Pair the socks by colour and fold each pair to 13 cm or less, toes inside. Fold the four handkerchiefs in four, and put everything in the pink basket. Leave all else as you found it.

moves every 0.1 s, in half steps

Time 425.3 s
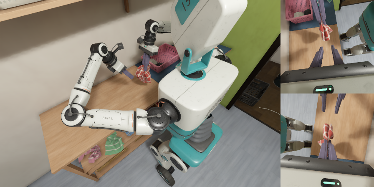C549 R495633420480597484439500579004e575586461 L472628400540586532562500421033e430599310

R521484523521500473500 L446506453517502477500
R517486519517500479500 L456506462513500483500
R508494508 L479504481506500492500
R504500504 Le503494488
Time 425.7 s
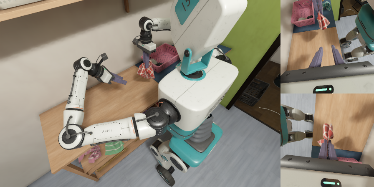C549 R498630424495600496439500579004e569580456 L463629392551576540561501421036e431606296

hold
hold
hold
hold
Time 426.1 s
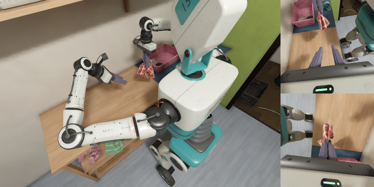C549 R499630424494600496439500579004e569580456 L463629392551577540561501421036e431605296

hold
hold
R496504494491500512500 L517488513491500510500
R493508490483500521500 L537476526485500519497
R492512492479500527500 L550468539483500523500
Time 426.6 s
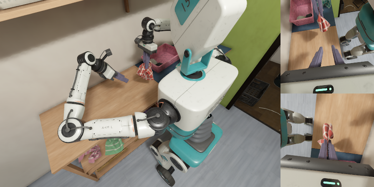C549 R498631423487599490439500579004e574583459 L467626395545582535561500421036e430601303

R489512487479500527500 L552466539483500523500
R489510485479500527500 L548468535483498523500
R493510488481500525500e551536521 L540474530483498521500
R496506494487500515500 L523484519489500511500
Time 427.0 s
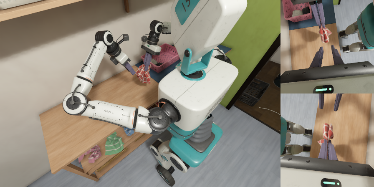C549 R496633420467591475439500579004e585592465 L478619402529593523562500421033e433589323

hold
L498500498502500500500
hold
hold
